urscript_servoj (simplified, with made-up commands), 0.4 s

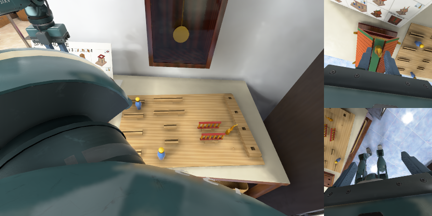R joints 126 44 -98 109 -60 97 -114, 382 -166 455, 0 0 -100, 0 -100 0, 110. L joints 65 117 -77 75 -77 85 8, 147 729 302, 0 1 -100, 77 -64 -1, 32. Torso joints 462. Base. Head 49 49. Camera 81 59 628, 44 50 -75, 75 -66 0
right: servoj([2.1986, 0.7629, -1.7175, 1.9088, -1.0487, 1.6977, -1.9961])
right: rq_move(0)
left: servoj([1.1427, 2.0487, -1.3380, 1.3039, -1.3510, 1.4749, 0.1417])
left: rq_move(181)
set_torso([0.462])
set_base([0.000, 0.000, 0.0000])
set_head([0.8508, 0.8484])

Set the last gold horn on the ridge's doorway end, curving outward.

right: servoj([2.1982, 0.7638, -1.7176, 1.9099, -1.0492, 1.6970, -1.9958])
left: servoj([1.0743, 2.0571, -1.0975, 1.2785, -1.3683, 1.6621, 0.1137])
left: rq_move(156)
set_base([0.000, 0.000, -0.0003])
